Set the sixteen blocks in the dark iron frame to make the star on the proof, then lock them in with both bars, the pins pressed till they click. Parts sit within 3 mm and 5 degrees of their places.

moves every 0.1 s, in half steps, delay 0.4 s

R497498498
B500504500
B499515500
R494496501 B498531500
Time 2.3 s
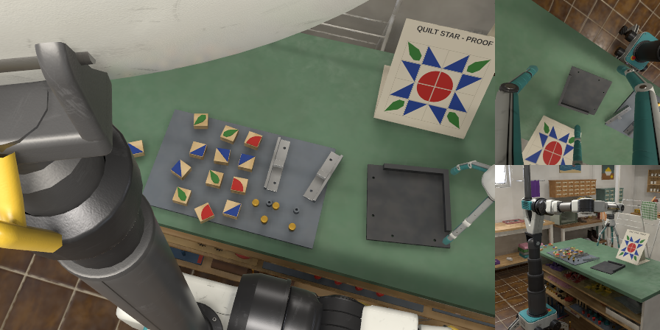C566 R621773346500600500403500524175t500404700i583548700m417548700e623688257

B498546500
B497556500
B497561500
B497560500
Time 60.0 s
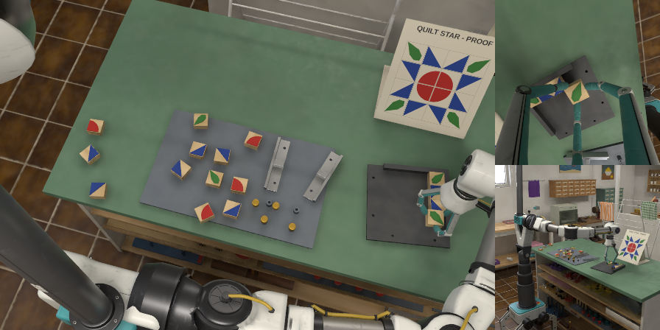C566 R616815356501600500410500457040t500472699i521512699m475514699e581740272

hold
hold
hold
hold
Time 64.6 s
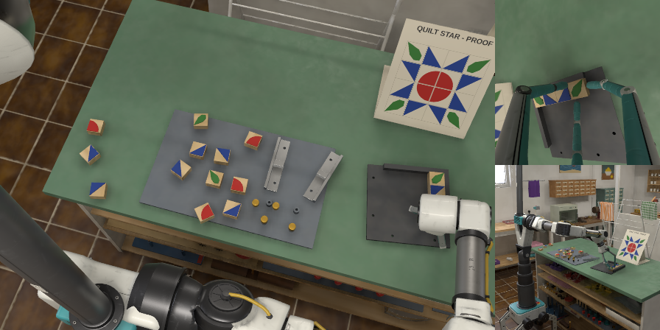C566 R620823356535591524425542449047t500469700i526514699m473514699e577731255

R360488511490496510500
R357494512490496510500
R357498512490496510500
R357498512492496511500
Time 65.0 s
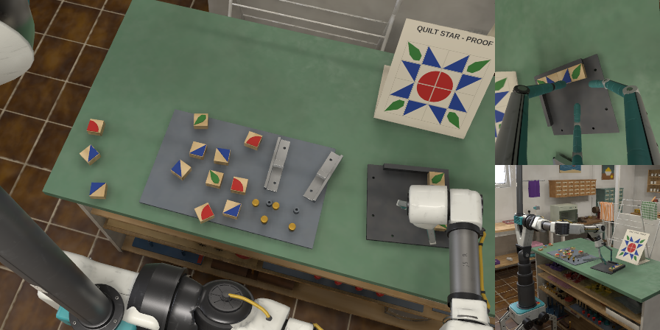C566 R610815356532592523425539447054t500466700i529516699m470516699e577729253

R357496512492494511500
R357496512492494511500
R357496512490494510500
R357496512490496510500
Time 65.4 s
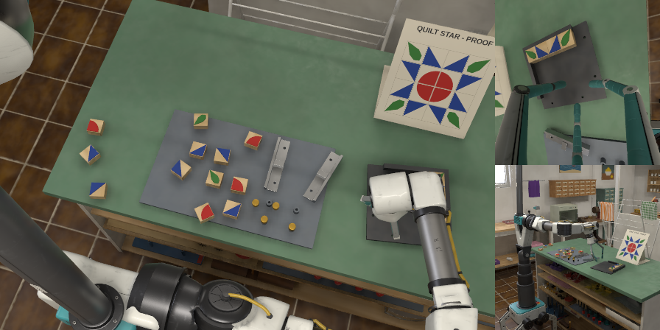C566 R585814358527595518424532443055t500466700i529517699m470516699e578731257

R357496512492496511500e510538582
R357496512492496511500
R357496512492496511500
R357496512492494511500
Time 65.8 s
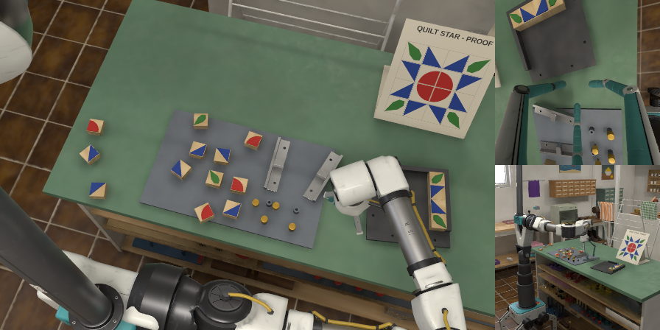C566 R562813360521597515425525439055t500466700i529517699m470516699e580736266

R357498512492494511500
R357496512492494511500
R356498511492496511500
R357498512492496511500e462540626
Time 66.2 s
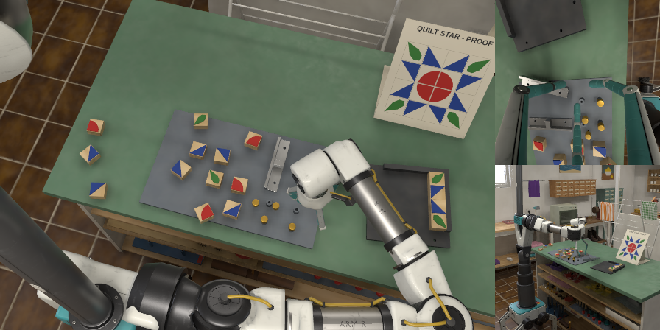C566 R541813361515598511425519437055t500466700i529517699m470516699e581743281

R360498511493496510500
R366496510493494510500
R380502508493494510500
R402510505493496510500
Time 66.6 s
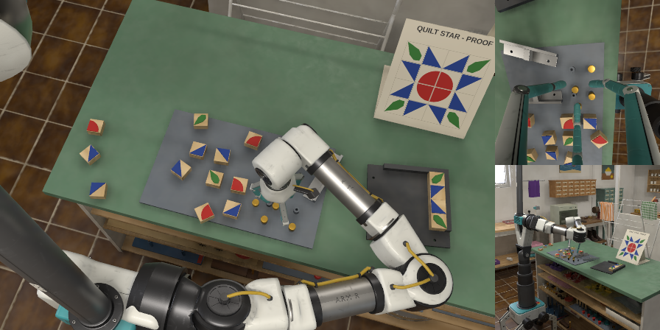C566 R515813363508599506426510434055t500466700i529517699m470516699e578751302

R432514505494496508500
R460516500
R483512500
R493506500500500503500
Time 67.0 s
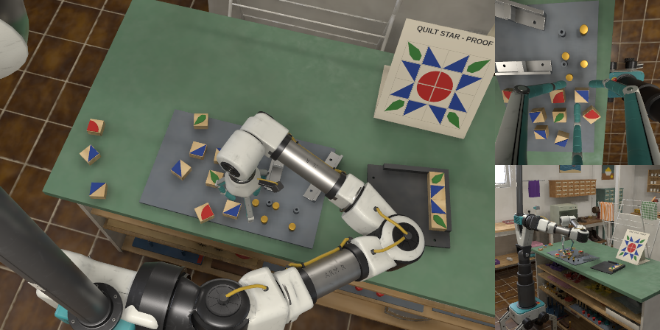C566 R494814365503600502427504431055t500466700i529517699m470516699e570758322

hold
hold
hold
hold
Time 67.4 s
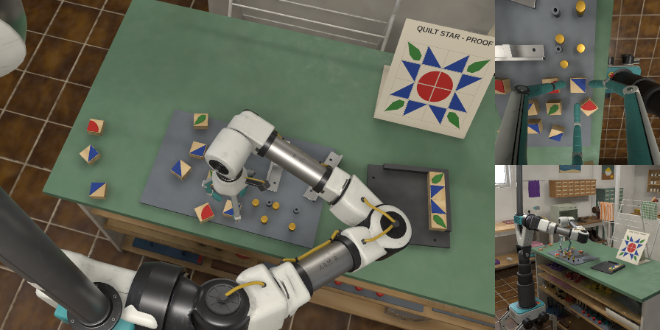C566 R487816365500600500428500430055t500466700i529517699m470516699e566761329

hold
R498500496
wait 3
R498498499
hold
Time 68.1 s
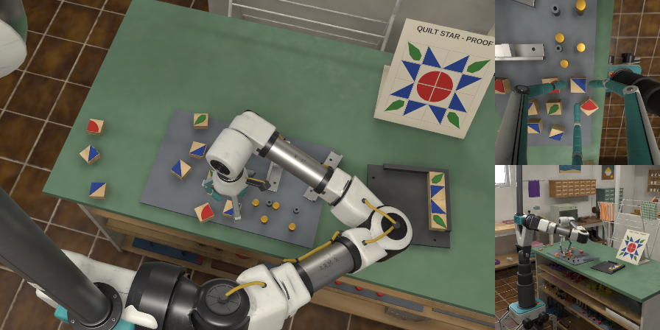C566 R487816365499600500428500430055t500466700i529517699m470516699e566762328

hold
R498514499
R497532498500500497500
R497548498
R497552498t500503500i498499500m503499500
R497544498t500509500i493496500m508496500
R498534499500500500500t500511500i490495500m511494500
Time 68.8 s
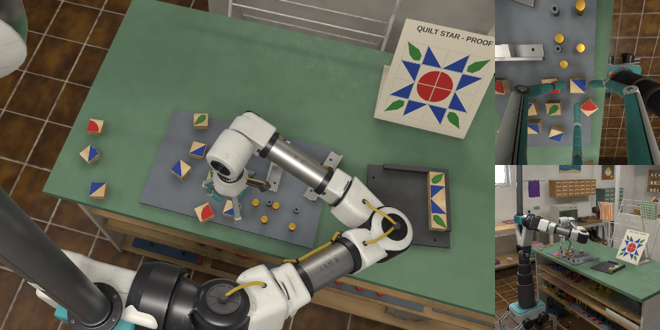C566 R487817365499600500428500430055t500466700i529517699m470516699e566762328

R498518499t500506500i492496500m504498500
Rt500503499i499498499
Rt500506498i494493498m506497498
Rt500511497i489490496m512493496
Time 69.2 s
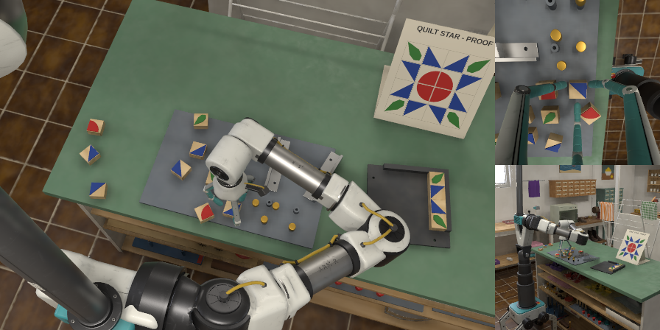C566 R487825365501600500428500430048t500470700i527515699m474515699e566765327

Rt500512497i486488496m514492496
hold
R497488498t500510497i489489496m510494497
R498468499i490490497m509495498
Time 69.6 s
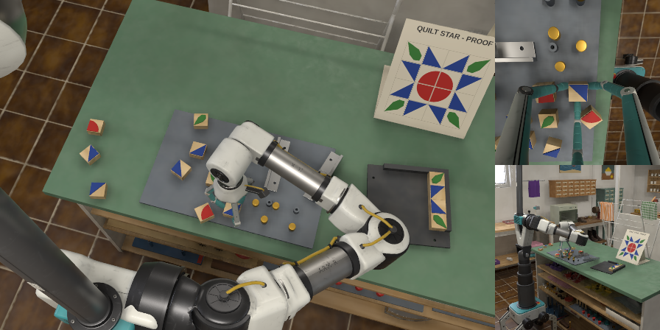C566 R487827365500600500428500430041t500474700i524516699m478513699e566766326

R509444502t500509498i490490497m508496498
R529424504500498500500i491491497m507496498
R561426508500496500500t500508498
R596446511500496500500i491491497m506496498
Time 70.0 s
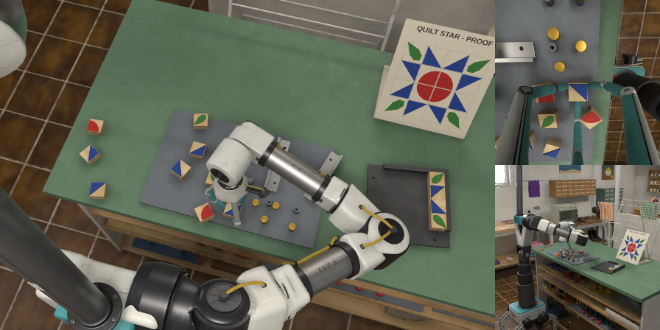C566 R487827365500600500428500431040t500474699i524515699m479512699e566766326

R621468515500494500500e555448399
R636486518i491491497
R640492519500494500500
R640496519501494498500t500508498m505497498
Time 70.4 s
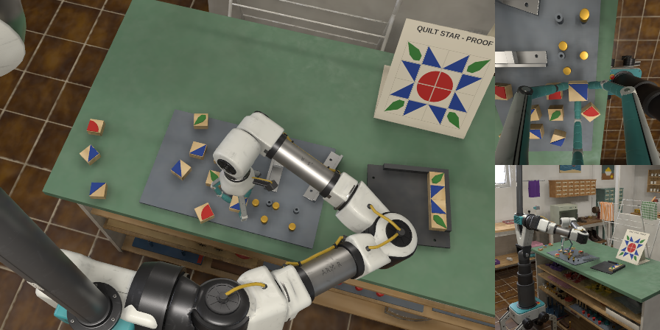C566 R493816366500600500429500430040t500474699i525515699m480513699e568761324

R640496519501494498500
R640498519501494498500
R640498519m504497499
R640498519501494498500
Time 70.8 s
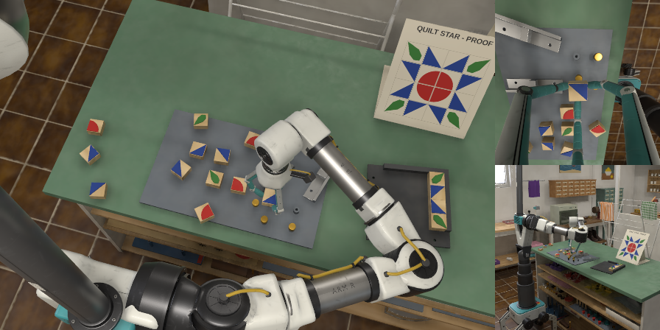C566 R515814369500600500431499428040t500474699i525515699m480512699e576754309

R640496519501494498500
R640496519501494498500
R641496517501494498500
R640498516
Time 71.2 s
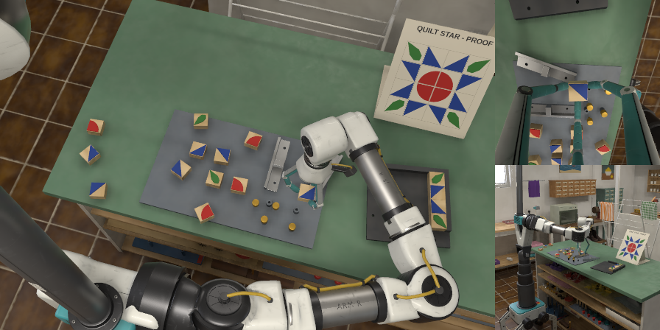C566 R538814372500600500433499425040t500474699i525515699m479513699e580749296

R640498516501494498500
R639498518
R639496520501494498500
R639496520e498498526
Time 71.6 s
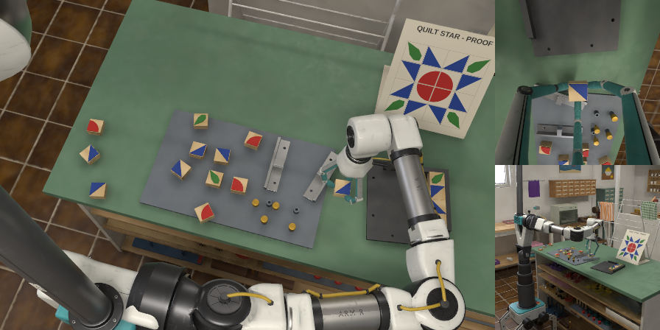C566 R558814376499600500436499423040t500474699i525515699m479513699e581747290

R637496519500494497500
R633496516500494497500
R617502514500494497500
R594510510502494497500
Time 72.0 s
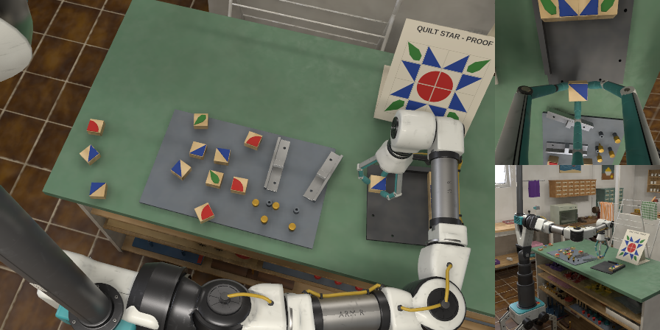C566 R584814379499600500438499421040t500474699i525515699m479513699e581747290

R562516506
R535516503
R512510501
hold
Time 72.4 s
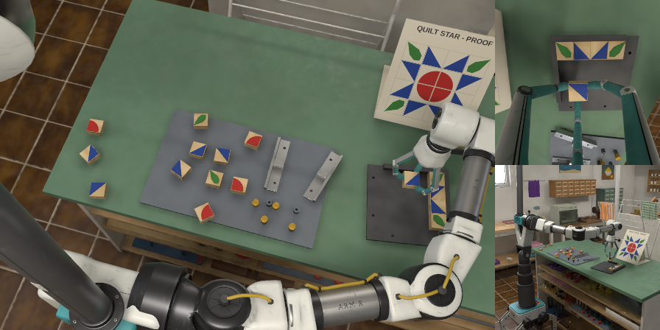C566 R604814382499600499441499420040t500474699i525515699m479513699e580747296

hold
R497498498
hold
Rm503497499
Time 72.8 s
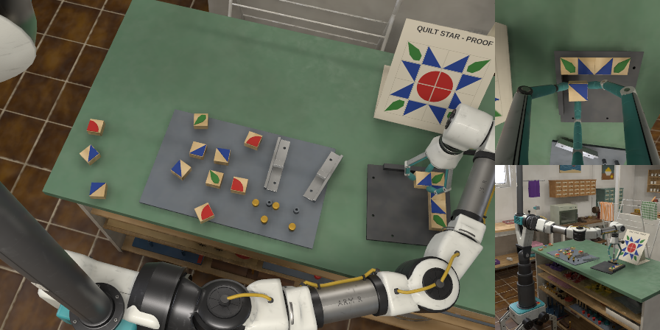C566 R612817384500600500442500418040t500474699i525515699m479513699e579747299

R498498499t501510498i488489496m505495499
R499512502500504500500t501512497i485488495m508494498
R500530503498506499500i485487495m509494498
R499542502
R499544502i486488495
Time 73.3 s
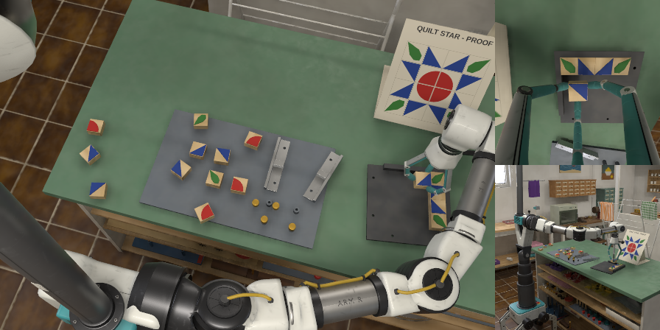C566 R612818383500600500442500418040t500474699i525515699m479512699e579748299

R497534500500502500500t501512497
R497524498t500509498i490491497m506496498
R497512498t500503499i497497499m502499499
Rt500499500i501500500m499500500
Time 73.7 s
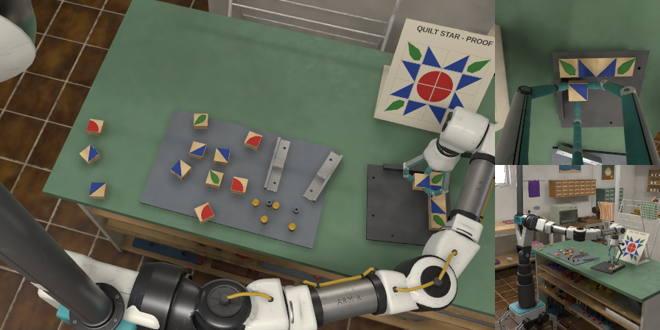C566 R613823384500600500440500420040t500474699i525514699m480512699e579749300

Rt500499500i501500500m499501500
Rt500498500i501501500m498501500
Rt500498500i502501500m498501500
Rt500497500i502501500m498501500
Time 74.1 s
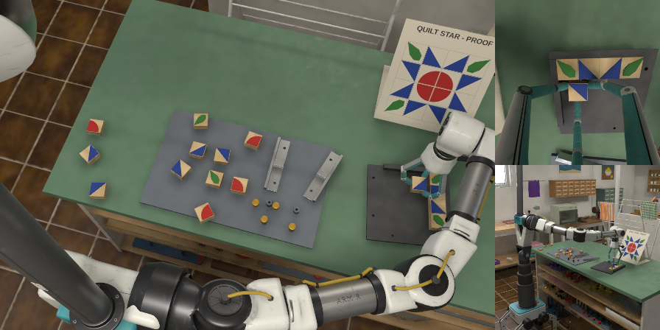C566 R613827384500600500440500420041t500473699i525515699m479512699e579751301

Rt500499500m497501500
Rt500499500i500499500m497502500
R498496496506498495500i499499500m497502500
R496494495514496491500
R496494492519494487500
R493492490522494484500
R493492490527496480500
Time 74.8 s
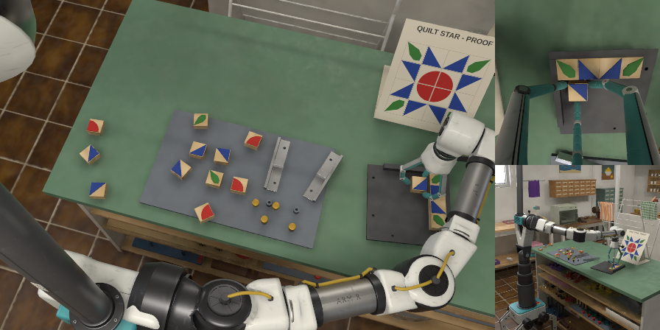C566 R613827384500600500440500420049t500469699i528516699m475514699e579751301

R491490488533498475500t500502500i498499500m502499500
R491490488537506473500t500505500i496498500m504498500
R492490491536512474500i496498500
R493494502527522480500t500502500
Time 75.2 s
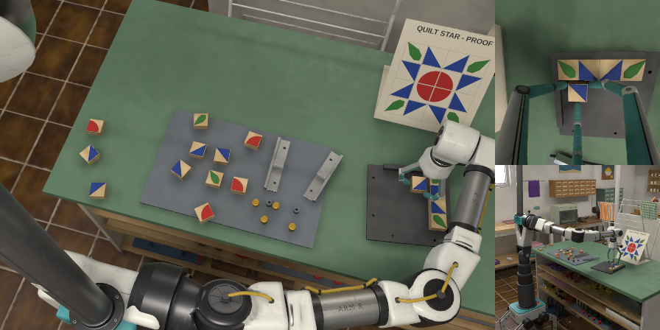C566 R613827384506599508442510419050t500469699i527516699m473516699e580749292

R498496516517530487500t500506499i492495498m508495498
R503498522509526494500t500501500i498499500m502499500
R505498524t500505499i494496499m506496499
R507498515t500497501i503502501m497501501
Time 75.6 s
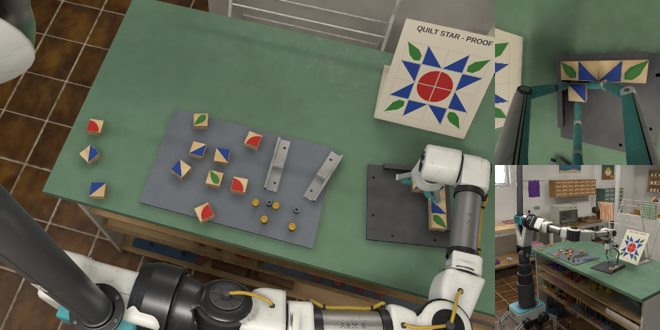C566 R614826383519595524444531423044t500472699i525514699m475514699e581744277

R504498508m498501501
Ri503501501m497500501
hold
Ri501499500
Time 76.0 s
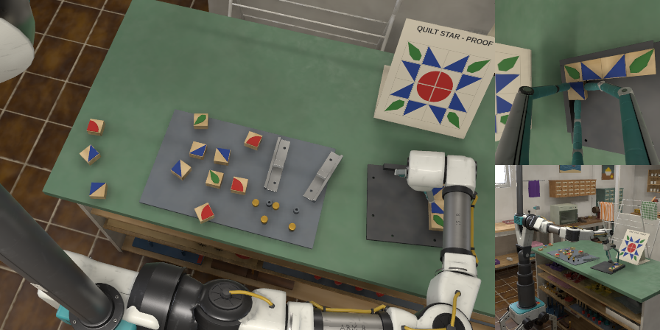C566 R614825387530591530436542436034t500477699i520512699m479513699e581744277

Ri500498500m501498500
hold
Rm502498499
R492494497t500497500i502500500m499500499
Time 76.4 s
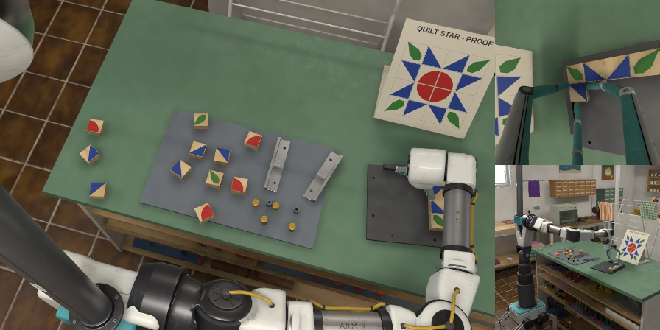C566 R615825388530591530435542436042t500474700i523514700m476514700e581745278

R486488489
R478468489498498499500t500495500i504501499m497502499
R474440491497496500500t500494500i504503500m495503500
R455428504492490501500i503503500m496503500
R420436521487482501500t500498500
R386458533483474503500
R364478539482470501500
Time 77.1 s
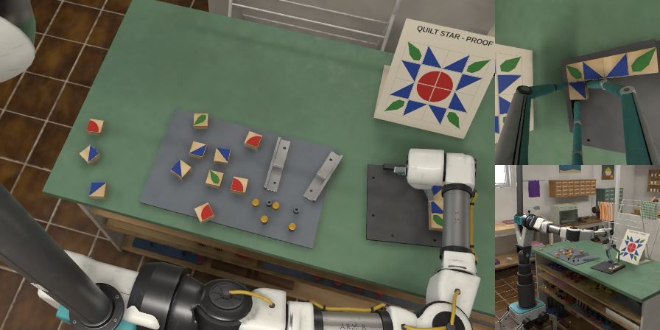C566 R614824387530591530436542436046t500470700i526514700m474514699e581744277

R358488542480470503500e497520568
R355494542480470503500
R355494542482470504500
R353496541482468504500
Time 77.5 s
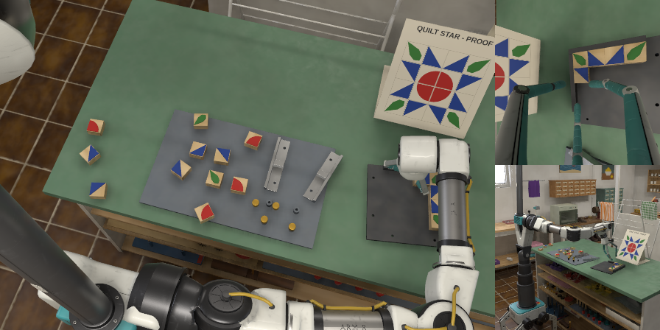C566 R606815388528592528440539430055t500466700i529517700m471517699e581744280

R353496541482468504500
R353496541482468507500
R355496542482468507500
R356496540484468508500
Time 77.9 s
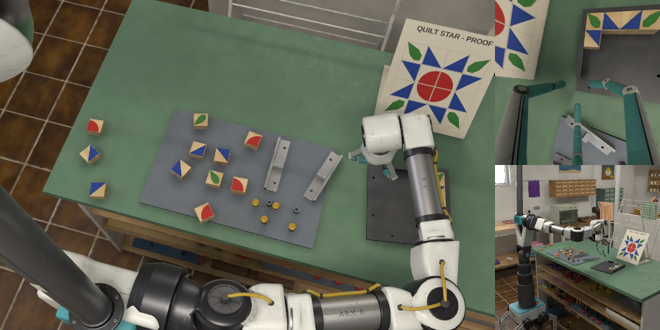C566 R580814395522595521454529416055t500466700i529517700m471517699e580748292

R356498540485468507500
R356498540485468507500e456516600
R355496542487468508500e450512602
R353496541487466508500
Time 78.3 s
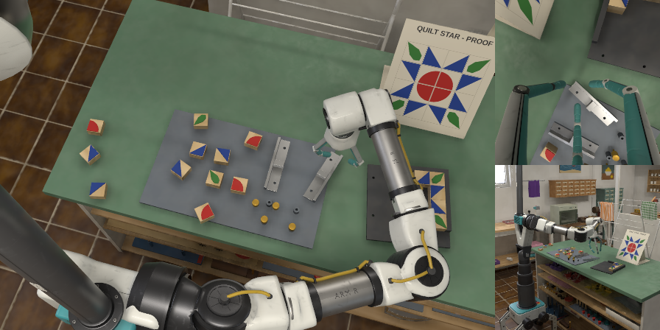C566 R556814401516598515469520407055t500466700i529517700m471517699e577752308

R357496539487466508500
R362498540487466511500
R378500534487468511500
R399506530490470510500
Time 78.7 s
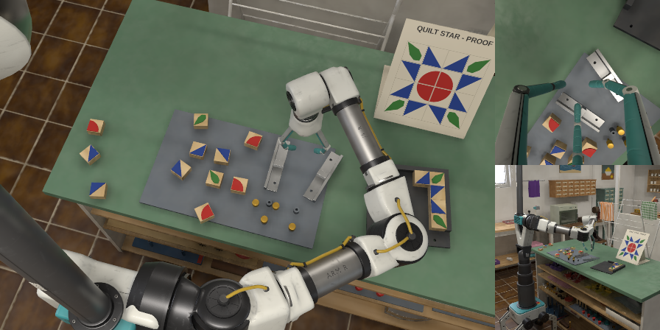C566 R536814407510599510484512402055t500466700i529517700m471517699e569755325

R427510518492476507500
R458514509496486505500
R480512503
hold
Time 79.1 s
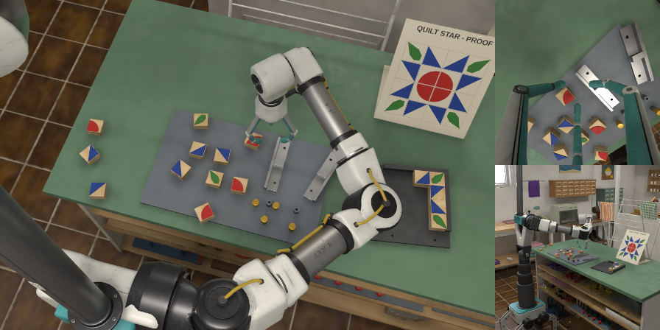C566 R510814414504600503505503400055t500466700i529517700m470517699e559757341

hold
hold
hold
R498514499
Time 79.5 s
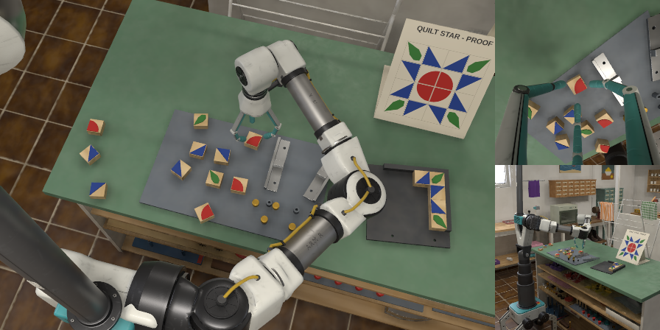C566 R501816416500600499515499401055t500466700i529517700m470517699e553758346

R498532499
R498548499
R498552499t500503500i497498500m502499500
R497546498t500509500i492495500m507496500
R497532498t500512500i490494500m510494500
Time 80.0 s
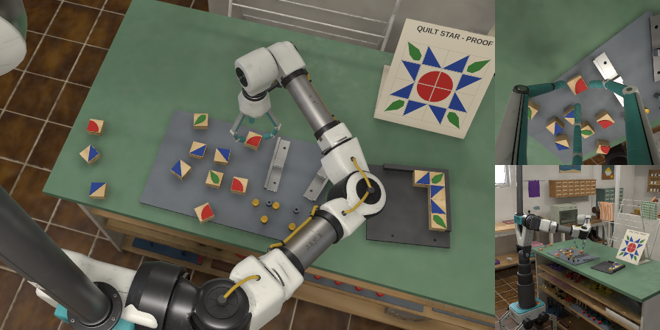C566 R501817416500600500515500401055t500466700i529517700m470517699e553759346

R497518498t500506500i495497500m509495500
Rt500503499m501498499
Rt500507498i494496498m506494498
Rt500512496i488493496m510491496
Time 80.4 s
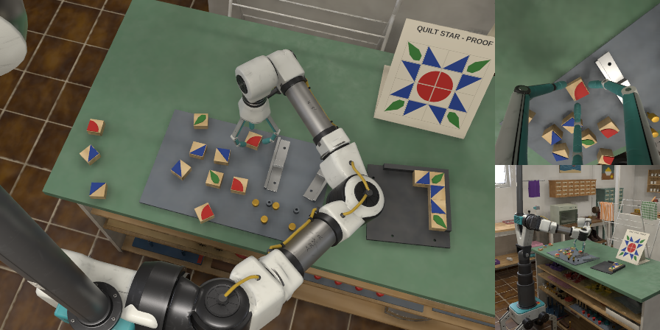C566 R501825416500600499515499401048t500470700i526515700m473516699e553762345

Rt500513496i486492495m513489495
Rm513488496
R498488499t500510498i490494497m511489497
R498468499i491495497m510490497
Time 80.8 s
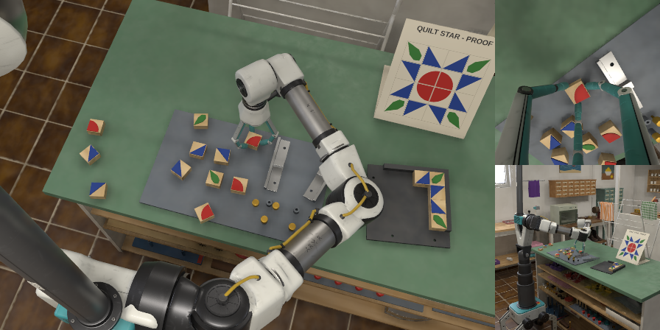C566 R501827416500600500515500401041t500473700i521512700m476516699e553763345

R509442494503504500500t500509498i493496498m510490497
R528422489503514500500t500508498i495498499m510491497
R561424475501524498500i500499500m509490497
R592444463500534500500m508490497
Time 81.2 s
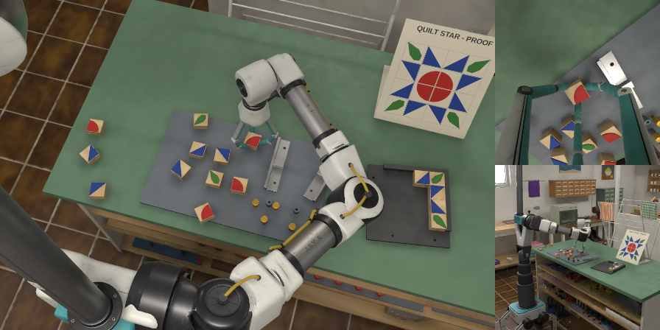C566 R501827416500600500515500401038t500474699i519511699m475515700e553763345

R616470454499540502500t500507499i499499500
R630486449500542500500i499500500
R634494447500544500500t500505499i502502501m505492498
R634496447498544499500
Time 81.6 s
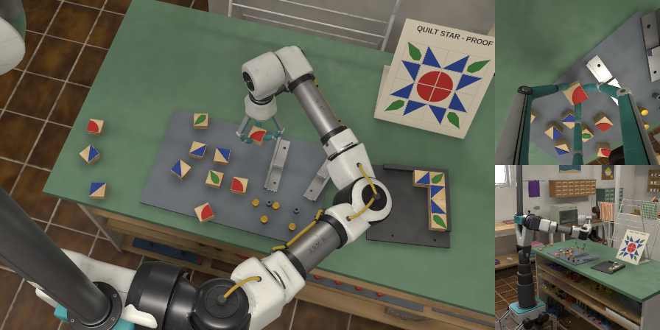C566 R507816414500600501507501400037t500475699i517510698m475515699e556759343

R632496448498544499500i498499499m506494498
R632496448498544499500t500504499i498498499
R632496448498544499500t500505499
R634496447500542500500i501500500m507493498
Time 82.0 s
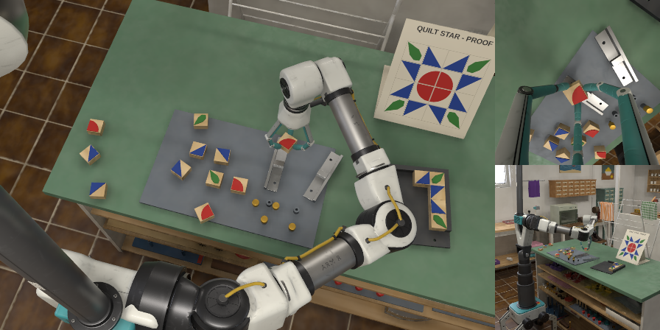C566 R528814407500600501483501401038t500474699i518511699m475515699e567756330

R634496447500542500500t500505499i501501500
R634498447501542498500i499501500m507492498
R634498447500544497500i499499500m506493498
R632496448500544497500
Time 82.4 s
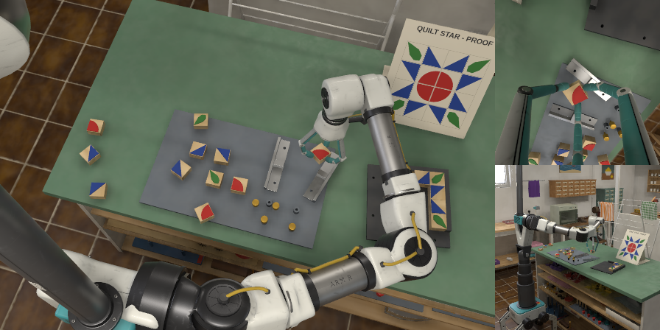C566 R549814399500600500460500409038t500474699i517510698m475516699e574754315

R632496448501544498500
R634496447500544500500
R631496447500544500500i500501500
R627496449501544498500
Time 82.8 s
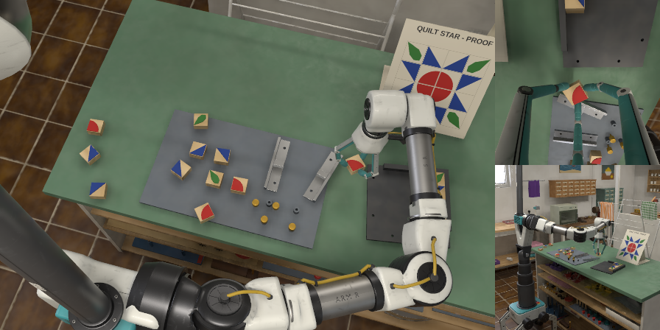C566 R572814390500600500439500421038t500474699i517511698m475516699e578751303

R612500456500542497500i499499500
R589510464500540497500
R561516475500532497500
R533518485i501501500
